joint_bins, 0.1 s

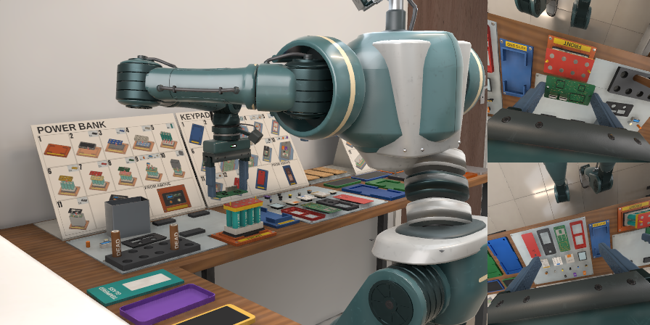R joints 89 43 -75 125 -82 102 -98, 347 -140 217, 0 0 -100, 0 100 0, 110. L joints 94 40 -102 115 88 -80 75, 396 134 107, 1 0 -100, -1 100 0, 86. Torso joints 346. Base. Camera -625 949 402, 75 -64 -17, -65 -76 -2

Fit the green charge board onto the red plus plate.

128 128 128 128 128 128 128 255 129 127 129 133 128 126 133 186 128 128 128 128
